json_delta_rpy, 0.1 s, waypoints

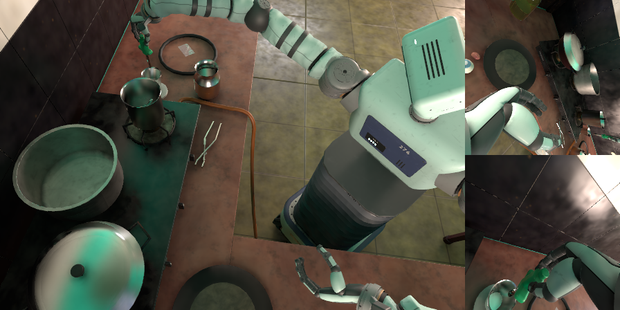R 487 -746 241, 7 2 -100, 19 -98 -1, 17, tips 13 23 104, 17 52 105, 3 53 105. L 556 77 282, -18 -98 3, -63 14 77, 44, tips 12 -11 105, 18 -68 106, 3 -68 105. Camera 796 78 934, -34 -38 -86, -79 61 4

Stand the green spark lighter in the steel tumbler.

{"right": {"position": {"x": 0.8, "y": 1.7, "z": -5.4}, "rotation": {"roll": -0.2, "pitch": -0.1, "yaw": 0.1}, "grip": 0.04, "thumb": {"thumb_x": 1.3, "thumb_y": 15.7, "thumb_z": -4.9}, "index": {"index_x": -0.3, "index_y": -9.7, "index_z": -3.0}, "middle": {"middle_x": 0.3, "middle_y": -6.0, "middle_z": -2.3}}, "left": {"position": {"x": -0.4, "y": 1.3, "z": 0.0}, "rotation": {"roll": 0.4, "pitch": -0.3, "yaw": 0.0}, "thumb": {"thumb_x": -0.2, "thumb_y": -0.3, "thumb_z": 0.0}, "index": {"index_x": 0.0, "index_y": 0.2, "index_z": 0.0}, "middle": {"middle_x": 0.0, "middle_y": 0.1, "middle_z": 0.0}}}
